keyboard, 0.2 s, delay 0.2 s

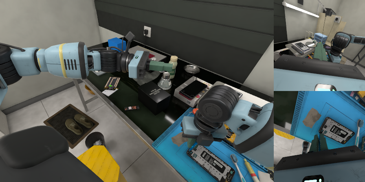R 194 436 216, -1 100 1, 99 1 -13, 7. L 104 220 367, 97 0 -23, -23 0 -97, 0. Base. Camera 507, 0 66 75, 100 0 0

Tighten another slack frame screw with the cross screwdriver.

R> d1 e25 x3
